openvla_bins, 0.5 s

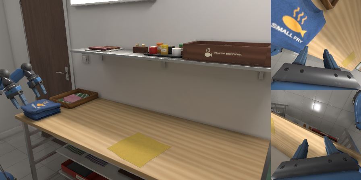R -749 100 1448, 41 88 23, -91 36 23, 55. L -718 31 1679, 41 88 23, 90 -36 -24, 52. Base. Camera 724, -2 -95 -30

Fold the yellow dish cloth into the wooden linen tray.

128 128 128 128 128 128 149 128 128 128 128 128 128 142 192 62 157
